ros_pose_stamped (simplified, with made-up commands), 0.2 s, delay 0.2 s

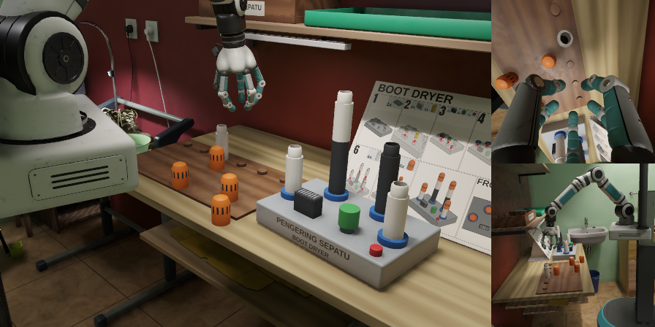R 575 333 961, 14 3 -99, 61 -79 6, 51, tips 0 -33 147, 32 -10 147, 20 27 146, -20 28 146, -32 -10 147. Base. Camera -1 -692 1254, 47 80 -37, 87 -50 1
pose: {position: {x: 0.5751, y: 0.3326, z: 0.9608}, orientation: {x: 0.943, y: 0.324, z: 0.073, w: 0.009}}
gripper: {position: 0.0514}
thumb: {thumb_x: 0.0000, thumb_y: -0.0333, thumb_z: 0.1467}
index: {index_x: 0.0323, index_y: -0.0102, index_z: 0.1465}
middle: {middle_x: 0.0197, middle_y: 0.0274, middle_z: 0.1464}
ring: {ring_x: -0.0198, ring_y: 0.0276, ring_z: 0.1463}
little: {little_x: -0.0323, little_y: -0.0102, little_z: 0.1466}
base: {forward: 0.0000, left: 0.0000, turn_left: 0.000}

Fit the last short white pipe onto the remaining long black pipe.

pose: {position: {x: 0.5663, y: 0.4140, z: 0.9142}, orientation: {x: 0.931, y: 0.357, z: 0.080, w: 0.003}}
gripper: {position: 0.0519}
thumb: {thumb_x: 0.0000, thumb_y: -0.0342, thumb_z: 0.1466}
index: {index_x: 0.0324, index_y: -0.0102, index_z: 0.1465}
middle: {middle_x: 0.0195, middle_y: 0.0273, middle_z: 0.1464}
ring: {ring_x: -0.0206, ring_y: 0.0278, ring_z: 0.1463}
little: {little_x: -0.0325, little_y: -0.0102, little_z: 0.1465}
